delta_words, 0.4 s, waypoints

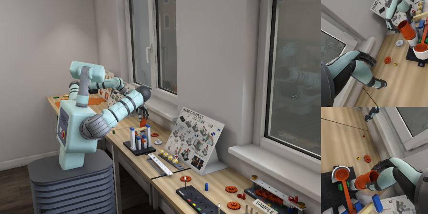R -141 638 1965, -8 99 -13, 53 15 83, 34, tips 12 18 105, 20 64 106, 3 65 104. L -228 598 2141, 0 100 0, -100 0 4, 57, tips 12 -5 105, 18 -74 105, 3 -74 105. Base. Camera 816, -1 27 96, 100 3 0

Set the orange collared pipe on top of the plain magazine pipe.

R right 1 down 3 tipaway 0 close 15t501512498i500495499m500495499 L right 0t500500500i500500500m500500500 B500500500
